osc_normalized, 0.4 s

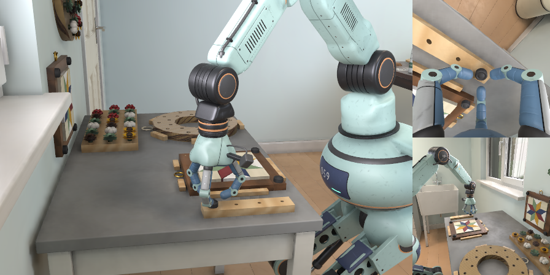R 464 222 33, -1 0 -100, 100 -1 -1, 34, tips 0 -25 132, 21 13 132, -22 12 132. Base. Camera 698 997 443, -26 -91 -32, -96 27 1

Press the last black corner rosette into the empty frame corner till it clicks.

[0.000, 0.001, -0.068, 0.000, 0.000, 0.000, 0.53, 0.000, 0.000, 0.000, 0.000, 0.000, 0.000, 0.000, 0.000, 0.000, 0.000, 0.000, 0.000]
